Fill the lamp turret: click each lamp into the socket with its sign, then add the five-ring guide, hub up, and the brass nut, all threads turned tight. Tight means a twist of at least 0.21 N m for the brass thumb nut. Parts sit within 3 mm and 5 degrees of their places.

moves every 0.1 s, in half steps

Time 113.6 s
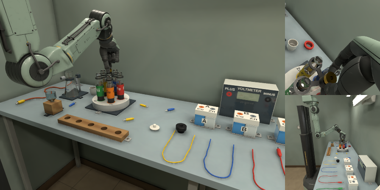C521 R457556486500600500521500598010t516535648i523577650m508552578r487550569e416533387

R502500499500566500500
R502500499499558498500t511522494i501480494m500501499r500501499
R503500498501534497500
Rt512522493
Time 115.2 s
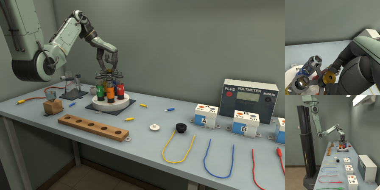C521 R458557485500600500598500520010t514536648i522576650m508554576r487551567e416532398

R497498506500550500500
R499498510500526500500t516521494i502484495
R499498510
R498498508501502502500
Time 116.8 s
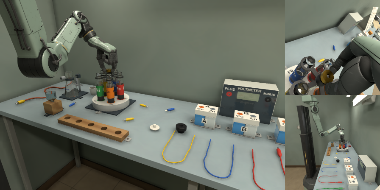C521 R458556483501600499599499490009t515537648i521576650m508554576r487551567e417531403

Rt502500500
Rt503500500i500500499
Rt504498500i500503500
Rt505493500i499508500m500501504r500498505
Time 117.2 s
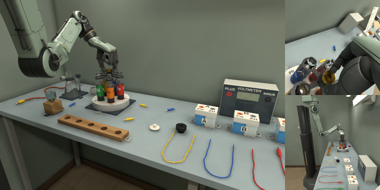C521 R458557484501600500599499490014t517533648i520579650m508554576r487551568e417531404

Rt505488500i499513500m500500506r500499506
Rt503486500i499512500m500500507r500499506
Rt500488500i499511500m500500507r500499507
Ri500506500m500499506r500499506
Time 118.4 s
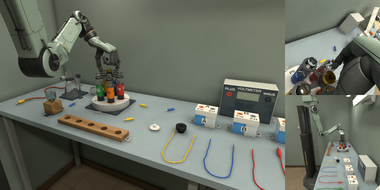C521 R458557485501600500600499490038t519516648i519595650m508553590r487549580e417531404

R501496502500494500500
R500492504500480500500i500502500
R500486504501468502500i500501500
R499480503501464502500i500499500
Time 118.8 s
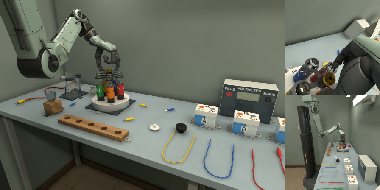C521 R458555485500600500600500504039t519516648i519596650m508553590r487549580e417531401

R500472500500468500500i500499500
R499456498500482500500
R498442492500492500500
R490430478500488500500
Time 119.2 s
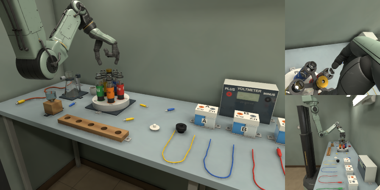C521 R457545485500600500598500521039t519516648i519596650m508553590r487549580e417532401

R482434457500480500500
R476460440500472500500
R472484433498470501500
R475496438498472501500
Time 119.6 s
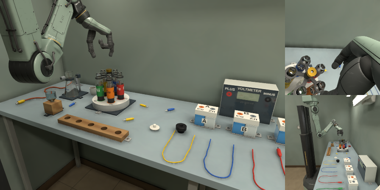C521 R452535473500600500592500539039t519516648i519596650m508553590r487549580e416533391

R483500455500480500500
R492502479500490500500
hold
hold
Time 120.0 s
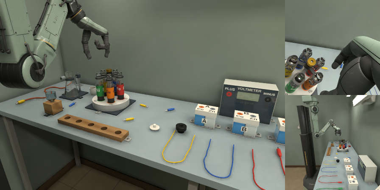C521 R450535467500600501588500548039t519516648i519596650m508553590r487549580e414533383

hold
hold
hold
hold
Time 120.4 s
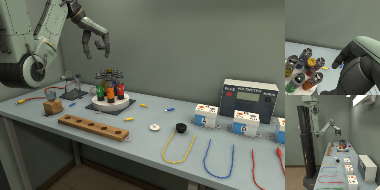C521 R450536467500600500588500548039t519516648i519596650m508553590r487549580e414533383

hold
hold
hold
hold
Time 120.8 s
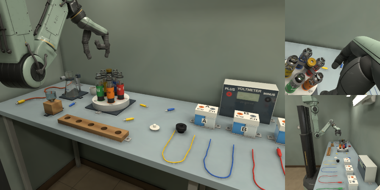C521 R450536467500600500588500548039t519516648i519596650m508553590r487549580e414533383

hold
hold
hold
hold
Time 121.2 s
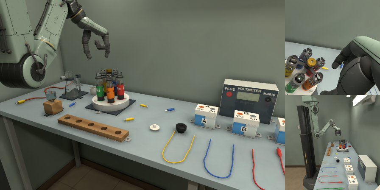C521 R450536467500600500588500548039t519516648i519596650m508553590r487549580e414533383

done
